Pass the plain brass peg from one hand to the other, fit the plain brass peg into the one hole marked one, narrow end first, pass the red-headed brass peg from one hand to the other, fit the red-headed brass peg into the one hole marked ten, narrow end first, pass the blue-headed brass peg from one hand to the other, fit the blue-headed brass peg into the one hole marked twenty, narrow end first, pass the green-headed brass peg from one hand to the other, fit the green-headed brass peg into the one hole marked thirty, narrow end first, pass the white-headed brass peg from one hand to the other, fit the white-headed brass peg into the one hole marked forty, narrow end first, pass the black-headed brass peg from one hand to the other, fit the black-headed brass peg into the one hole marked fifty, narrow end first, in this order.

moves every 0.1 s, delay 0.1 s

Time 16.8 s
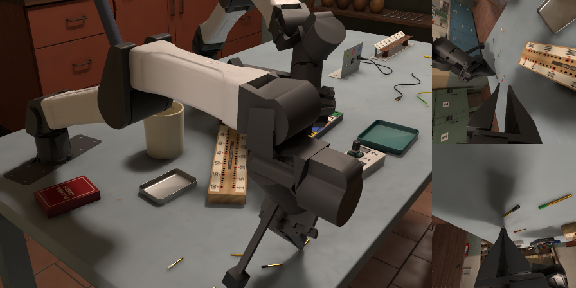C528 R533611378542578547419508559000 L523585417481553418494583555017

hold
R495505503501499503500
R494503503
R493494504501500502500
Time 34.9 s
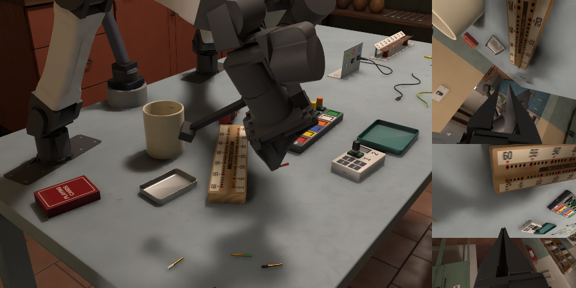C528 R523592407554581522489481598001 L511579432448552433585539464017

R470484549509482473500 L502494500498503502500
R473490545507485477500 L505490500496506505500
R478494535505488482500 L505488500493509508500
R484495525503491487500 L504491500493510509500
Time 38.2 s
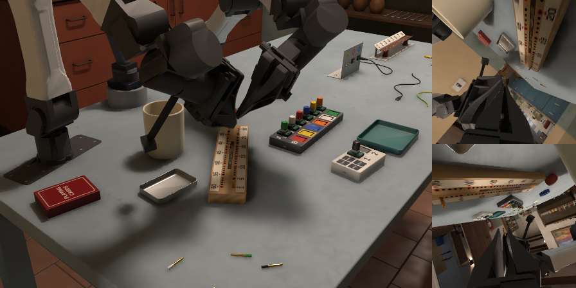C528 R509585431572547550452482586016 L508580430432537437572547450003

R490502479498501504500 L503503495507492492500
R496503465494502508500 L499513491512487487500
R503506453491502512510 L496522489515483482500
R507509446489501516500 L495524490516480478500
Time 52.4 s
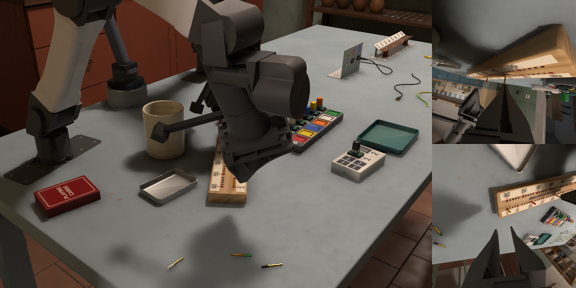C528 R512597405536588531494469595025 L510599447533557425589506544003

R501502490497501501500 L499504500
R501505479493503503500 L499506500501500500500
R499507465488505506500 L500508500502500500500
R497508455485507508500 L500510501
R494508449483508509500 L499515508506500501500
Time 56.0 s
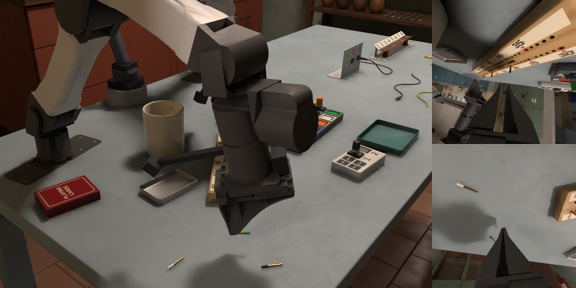C528 R508605378525597498508499600001 L510594444526561425592507538013

R487475556514480476500 L501468477501533512500
R484477558513480474500 L499468482499534512500
R484479557511481473500 L495469488495534513500
R484480554510483474500 L492471491493533513500
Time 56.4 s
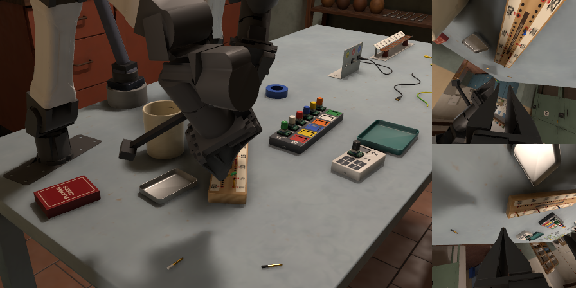C528 R503593401551581529476481595001 L510579433480562424597522492018

R485484547508486476500 L486478494491529513500
R485487540506488479500 L482488495491525513500
R488491530504491484500 L478502494495517509500
R491493522503494488500 L478513492498509505500
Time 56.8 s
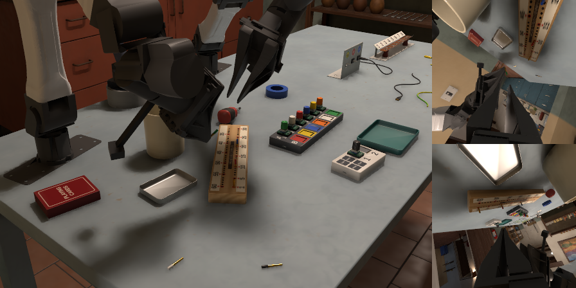C528 R497587419566558548452483586001 L506569430443547433582533454018

R495496514502496492500 L482517493
R497497510501498494500 L487512495501501501500
L492504496
hold
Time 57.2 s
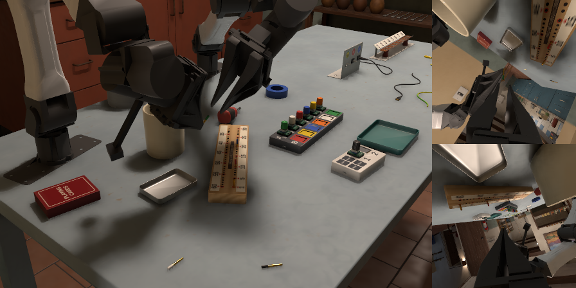C528 R495585426569549554445486583001 L499575427436543437577536447018

hold
L500501500
R500499500
L499502500500500500495
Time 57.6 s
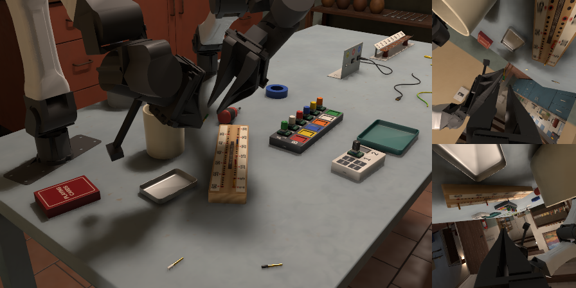C528 R494585426569548554445487583001 L498575427436543437576536447018

L496505499500500501500
L493508498499499502500
L492509498
L492507498
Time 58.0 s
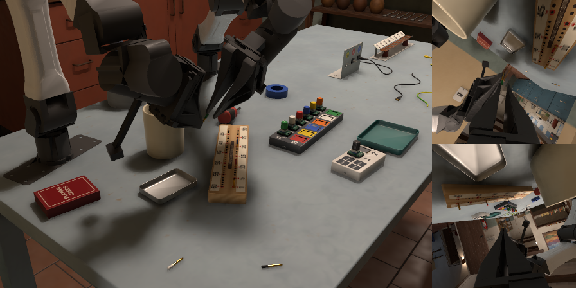C528 R494585426569548554445487583001 L496577426435542437576537447013

L495505498
hold
hold
hold
L500499500500500500487
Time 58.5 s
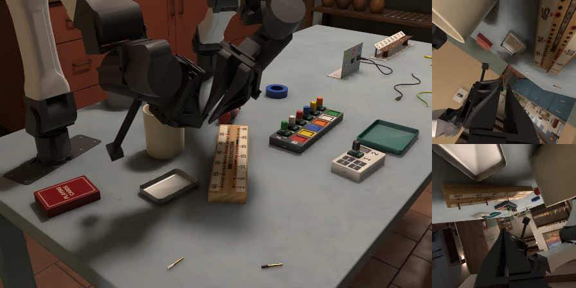C528 R494585426569548554445487583001 L495579426435542436576537447013

hold
hold
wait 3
R499500501501499500514
hold
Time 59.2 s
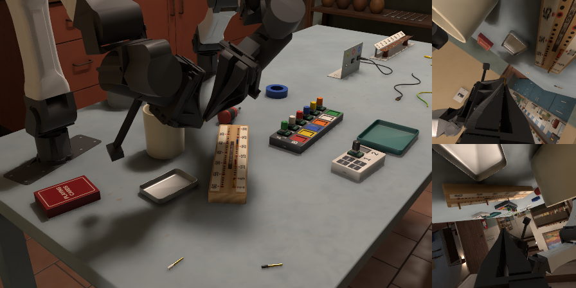C528 R494585426569548553445487583001 L494579426435542437576537446003

hold
hold
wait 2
R496500498 L503499502501498499500
R488502494501501502500 L508496507504495497500
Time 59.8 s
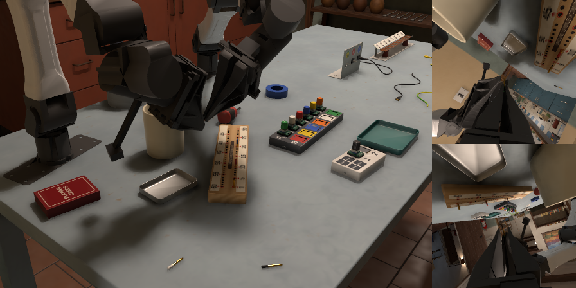C528 R494585426569548554445487582015 L494579426435542437576537446003

R484506494502504509500 L512500517509489493500
R485511500505509518500 L516510529515482488500
R490514506508515525510 L520519542518476484500
R496514511509520529500 L521524553519473481500
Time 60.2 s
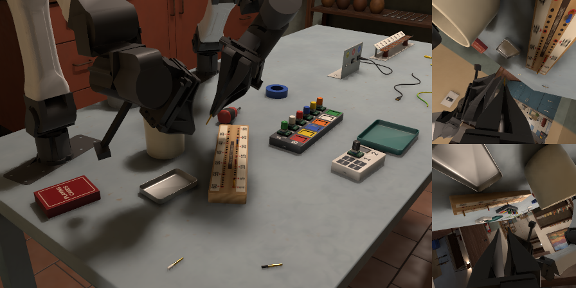C528 R490587425566554552451479584015 L498580432447554434585536461003

R502512513508524528500 L522524559518474480500
R507510514507527526500 L523522560516477481500
R509508514506529522500 L521521555512481483500
R511506512505528517500 L517521545509485486500
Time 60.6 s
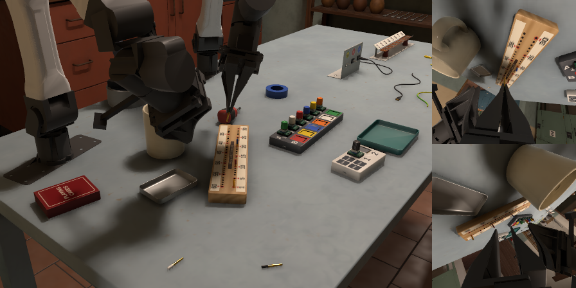C528 R490592430557571541489457590025 L506589453485578440598517498003

R511503508504524512500 L511520530505490490500
R510502506503519509500 L506519516503495494500
R507501505502513505500 L502514506
R505501503501509503500 L500507502
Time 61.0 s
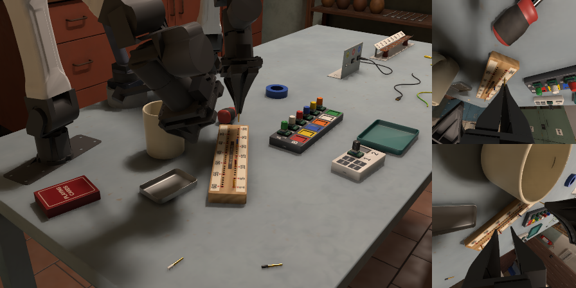C528 R494593433555579528526453584025 L511597466505584446599502513003

R503500501501505502500
R501500500
hold
hold
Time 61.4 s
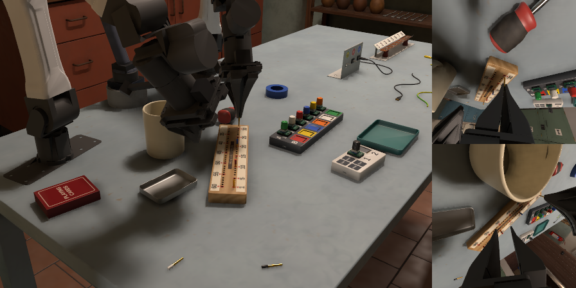C528 R495593434554580525534452581025 L511599467506584447599502513003

L500501499500499501500
L500502499500498501500
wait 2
L500502500
L500503500500499501500
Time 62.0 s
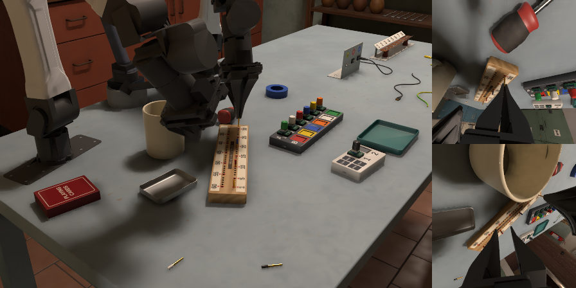C528 R495593434554580525534452581025 L511599467506585447599503515003

L500504500
L500503499
L501503499
L500503499
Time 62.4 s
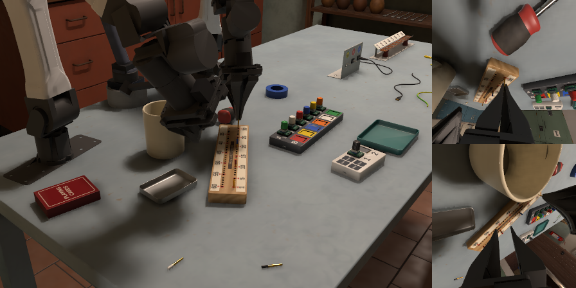C528 R495593434554580525534452581025 L511600467505585447599503515003

L500503500
L500503501
L499503500500500500500
L499504500
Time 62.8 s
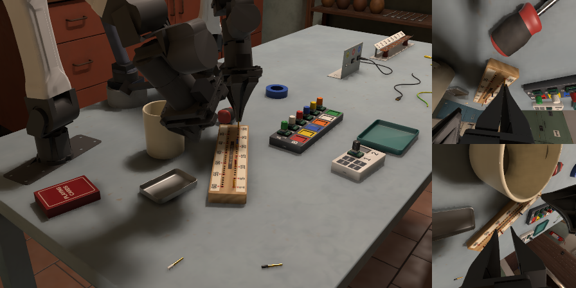C528 R495593434554580525534452581025 L512601467506584447599503515003

hold
hold
hold
R502500492501507503500 L500503500501501500500
R503500484502515507500 L500506500
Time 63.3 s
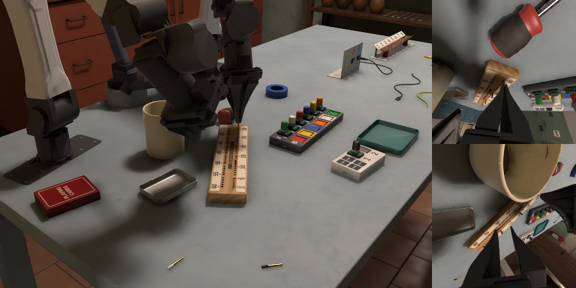C528 R495593434554580525534452581025 L511602466506584447599503515003

R505500474504523511500 L500507499502502499500
R506501466505530514500 L500507500502502499500
R505502460505535516500 L500509505504501500500
R504502457504537517500 L499510510506500500500
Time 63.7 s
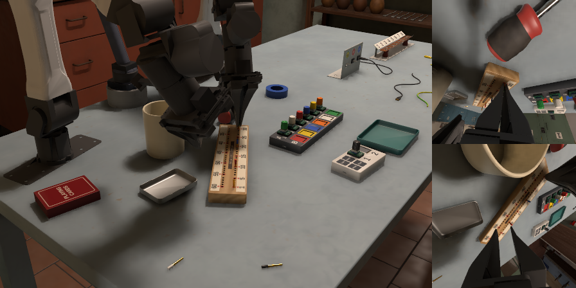C528 R497594425549586515559455567025 L511604466505585448599502513003

R502504454504539516500 L498513515509500501500
R500505452503539515500 L498516520511500501500
R497506452502539514500 L497516521
R495507451501540514500
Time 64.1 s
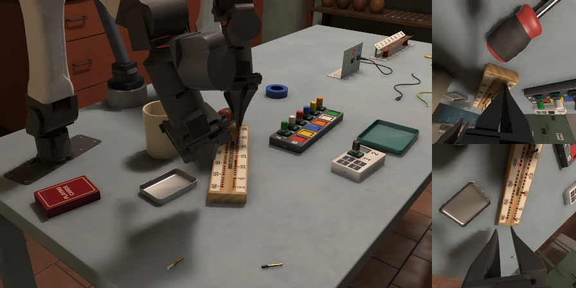C528 R497595408534594498591468526025 L511605467505586450599502513003

R492509450500540513500
R489510449499540513500 L498514519
R486510450498539512500 L500510513507500500500
R485509452497537511500 L501505505503500500500
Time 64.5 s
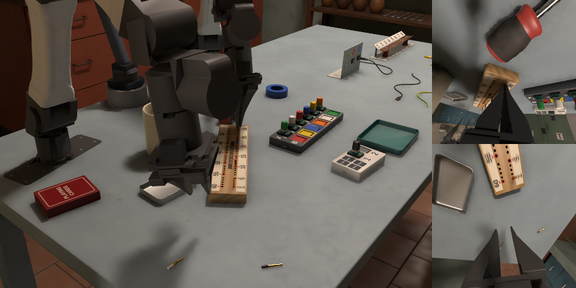C528 R495597392516598487597482483025 L511605467505586449599502513003

R485513458496533510500 L501502501500500500500
R486518467497526508500 L501500499499501500500
R490520480498516505500 L500500498
R494518491
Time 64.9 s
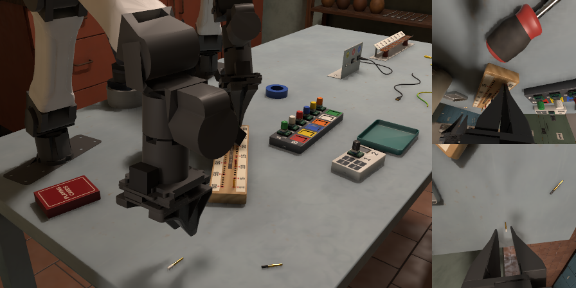C528 R489603373493598480579493438025 L512604466505586449599502513003

R497511497
R499505499500501500500 L500500498499500500500
R500502500
hold
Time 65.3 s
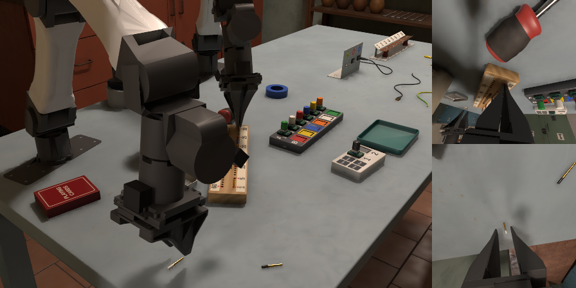C528 R488607371490598480575494434025 L511604466505586449599502513003

R499502500500500501490 L500501498499500500510
R500507499500501501500
R500512499 L501500499
R500513499
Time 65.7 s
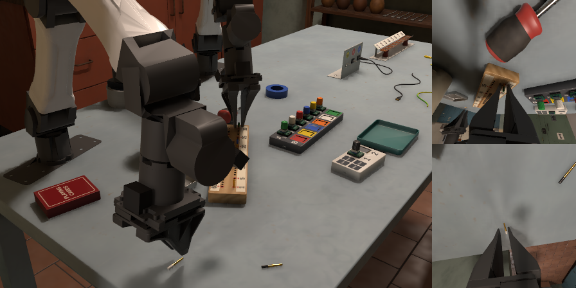C528 R488608371489598481575495434015 L511604466505586448599502513013

R500511499
hold
R500504500500501500484 L500500499
hold
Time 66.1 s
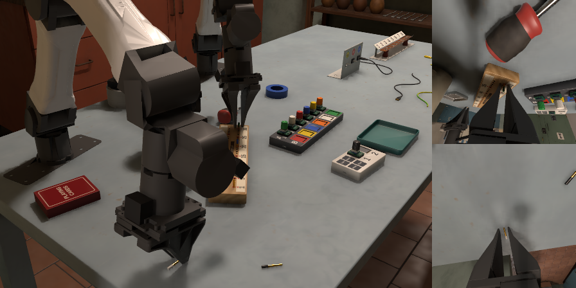C528 R488612371489598481574495433015 L512604466505585448599502513013

hold
hold
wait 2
R501502499
R501494500499499499500
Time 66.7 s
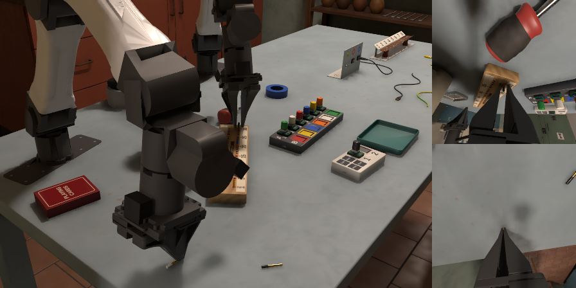C528 R488612371489598481574495433001 L512604466505585448599502513013

R503484503500496498500
R511477514501486495500
R519476525502476491500
R523480534501467489500
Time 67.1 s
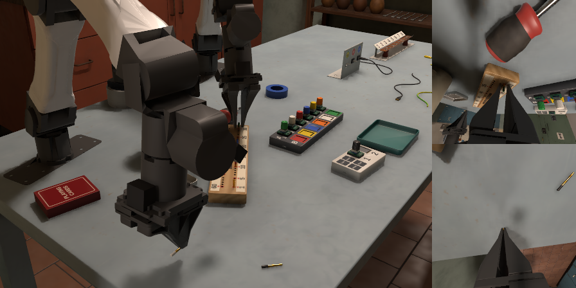C528 R489607373493598481578493438001 L512604466505585448599502513013

R523485537500463488500
R520488538499462487500
R518488538498462487500
R516488537496462486500
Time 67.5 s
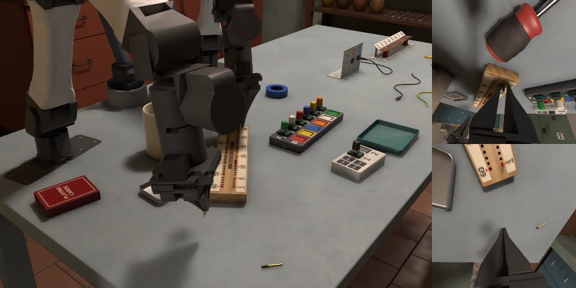C528 R499600388520597485596478484001 L512604466505585448599502513013

R514488537494462486500
R512489536493463486500
R511489535492463486500
R510490534491463485500
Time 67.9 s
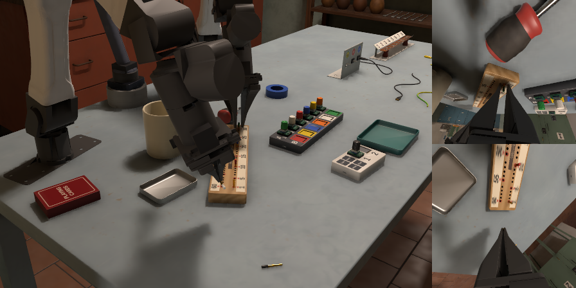C528 R504596402542590493587462533001 L512604466505585448599502513013

R508490534491464484500 L500499499
R507489534490464484500 L500492499500500500500
R506489534488464483500 L500484498500501501500
R505489533487465482500 L500476490499506504500
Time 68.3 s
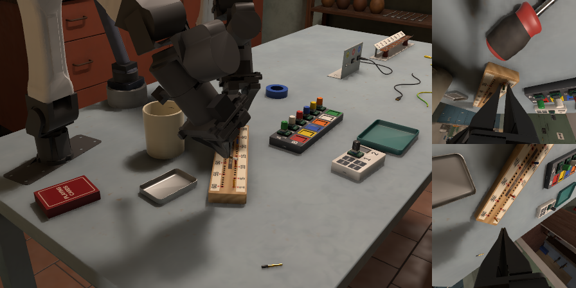C528 R507592415560580507553455572001 L512603466505586448599502513013

R504489533487466482500 L498473481498511509500
R503490533487467481500 L498472471496517513500
R502490532487469480500 L498474466493522517504
R501491528487472481500 L500476465490524518500
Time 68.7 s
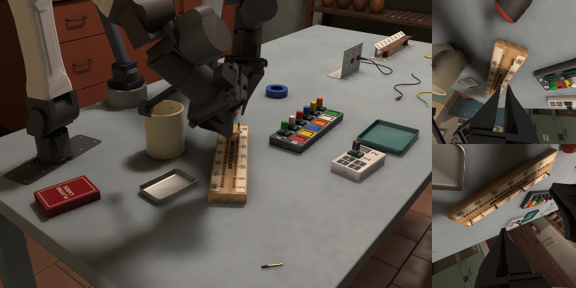C528 R508588427571567523505462592001 L511592458486583446599515496014

R500492524488475483500 L501476467488524518500
R500493519491481487500 L503476472486523518500
R500494515493486490500 L506475477484522518500
R500496510496491493500 L507477483483519516500
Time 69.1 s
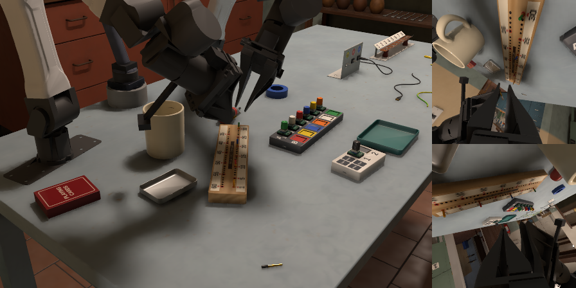C528 R509585436575556536472478593001 L512583445450565442587533463017

R499498506497494495500 L507479488484516514500
R500498504498495496500 L504485492486513512500
R500498504498496497500 L500491493489510511500
R500498504498496497500 L495499495494506508500
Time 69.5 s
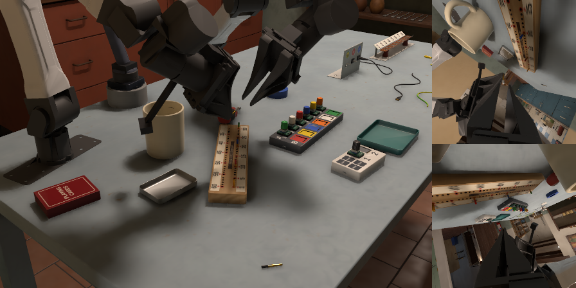C528 R509584438575553540463484591001 L514575440429542443571536439017

R500499504499497497500 L492504497
R500499503499498498500 L494504499
L496500500500501501500
hold
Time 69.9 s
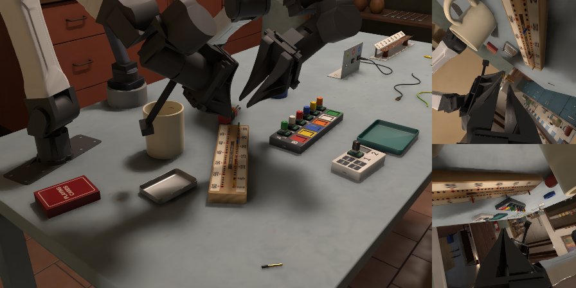C528 R508584439575552541460486591001 L512577439425537445566538436017

hold
L496504499501500501496
L492509499501500503500
L490510499
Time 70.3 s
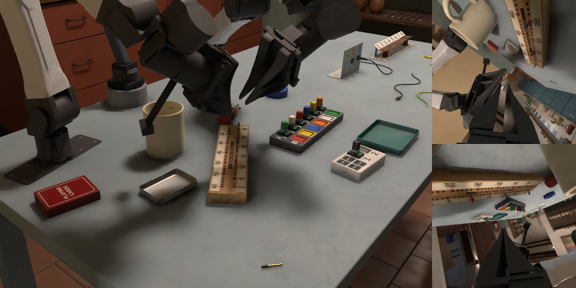C528 R508584439575552541460486591001 L511577438425536445566539436013

L491507498500501501500
hold
hold
hold
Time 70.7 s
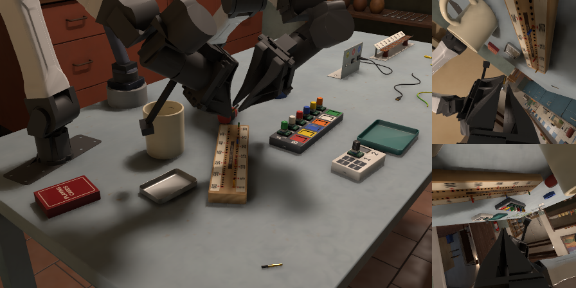C528 R508584439575552541460486591001 L508580438424535446565540435013

L499501500500500500487
hold
hold
R500499500500499499500
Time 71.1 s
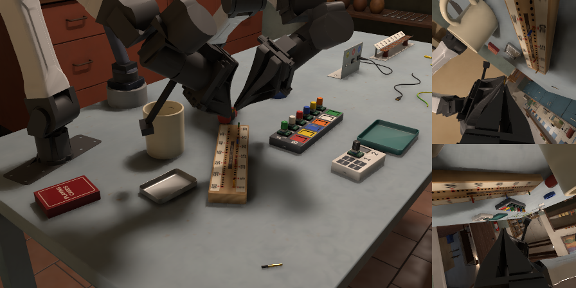C528 R508584439575552541460486591001 L508580438424535446564541435003

hold
hold
R501499502500499499514
hold
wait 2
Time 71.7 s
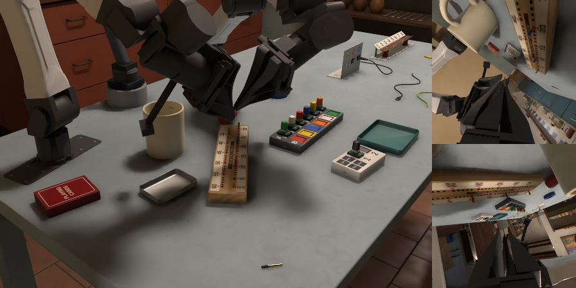C528 R508584439575552541460487591015 L508580438424535446564541435003

R500499501
hold
R499499500 L501499500
R492499495500500501500 L503498501503498497500
R486499488500501503500 L503499502507495494500
R490497473497503509500 L499508503513490488500
R499498460495504515510 L492519505518484483500
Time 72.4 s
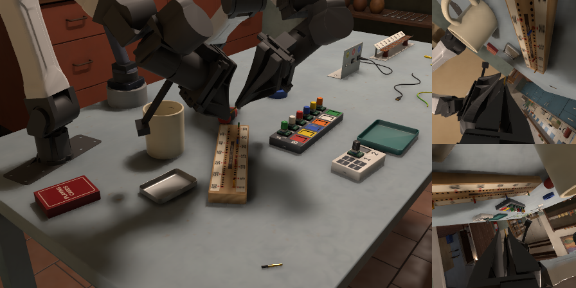C528 R506584437574553541460486591015 L509579438426539445567541438003

R509507455493505519500 L489522509520478478500
R513519457493505521500 L491521512518475476500
R514525465494503519500 L494517515515473475500
R511525474495502515500 L497514518511473476500
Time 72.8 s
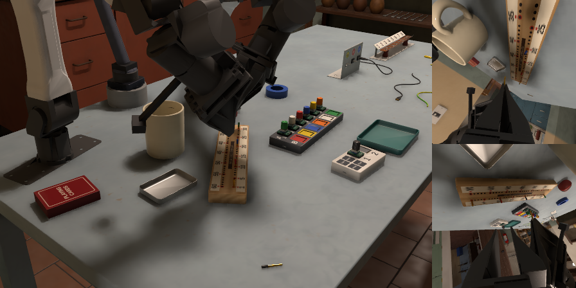C528 R508586422563571532469485594025 L505587442455569444589532468003

R507520481496501512500 L500514518507475478500
R503513486498501508500 L502515515503479482500
R501506492499500505500 L502517510501486489500
R500503497 L501516505
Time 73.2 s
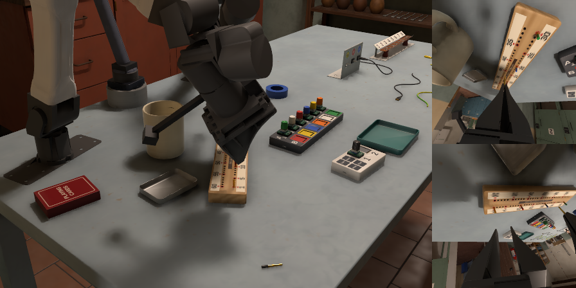C528 R511593414552581527473486595025 L505592448491583445600509498003

L500512502
hold
hold
hold
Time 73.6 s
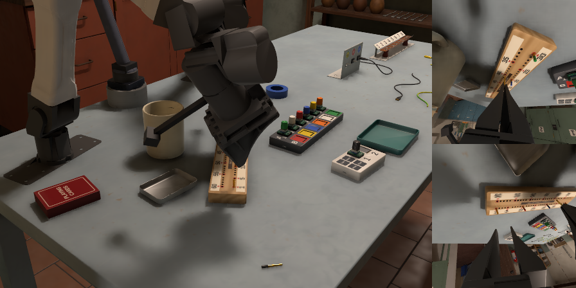C528 R511594413550582527473485595025 L505598450501584445600502506003

L500501500
L500503500499499500500
L499504500
L500503499
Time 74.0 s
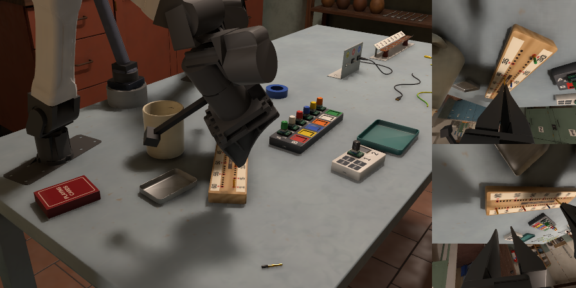C528 R511594413550582527473485595025 L505599450502583445600502507003

L500502499
L499503500
hold
L500503500
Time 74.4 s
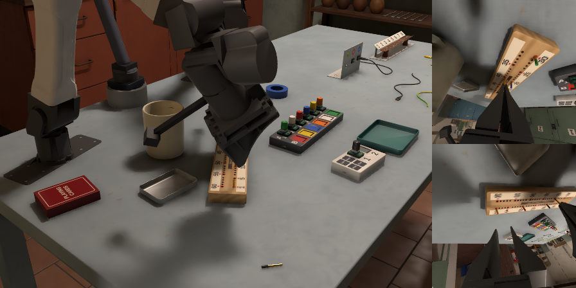C528 R511594413550582527473485595025 L505600450502583444600503507003

L500503500
hold
L500502500
hold
hold
